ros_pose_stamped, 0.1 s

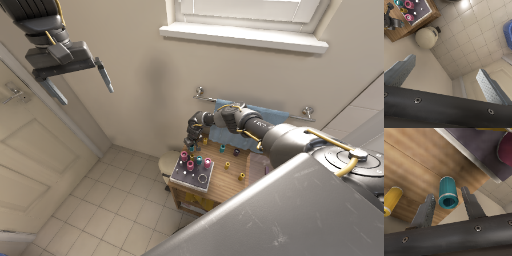R 596 -293 49, 17 1 -99, -6 100 0, 47. L 556 64 626, 0 0 -100, 0 100 0, 110. Base. Camera 119 -37 866, 58 -31 -76, -47 -88 0
right_pose: {position: {x: 0.5959, y: -0.2926, z: 0.0495}, orientation: {x: -0.032, y: 0.996, z: 0.002, w: 0.086}}
right_gripper: {position: 0.0475}
left_pose: {position: {x: 0.5564, y: 0.0645, z: 0.6255}, orientation: {x: 0.000, y: -1.000, z: 0.000, w: 0.000}}
left_gripper: {position: 0.1100}
base: {forward: 0.0000, left: 0.0000, turn_left: 0.000}

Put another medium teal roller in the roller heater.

right_pose: {position: {x: 0.5963, y: -0.2926, z: 0.0498}, orientation: {x: -0.032, y: 0.996, z: 0.002, w: 0.086}}
right_gripper: {position: 0.0075}
left_pose: {position: {x: 0.5564, y: 0.0644, z: 0.6254}, orientation: {x: 0.000, y: -1.000, z: 0.000, w: 0.000}}
base: {forward: -0.0001, left: 0.0000, turn_left: 0.000}
